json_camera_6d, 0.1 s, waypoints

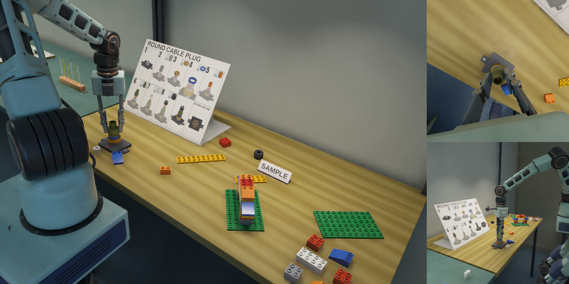R -333 -55 1176, -6 85 52, 98 -4 19, 34. Base. Camera 661, 6 -85 -52
{"arm": {"position": [-0.333, -0.055, 1.176], "rotation": [-0.184, -0.519, 0.835, 0.981, -0.044, 0.189], "gripper": 0.034}, "base": [0.000, 0.000, 0.000]}

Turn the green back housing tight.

{"arm": {"position": [-0.334, -0.053, 1.178], "rotation": [-0.092, -0.514, 0.853, 0.994, 0.006, 0.111], "gripper": 0.028}, "base": [0.000, 0.000, 0.000]}
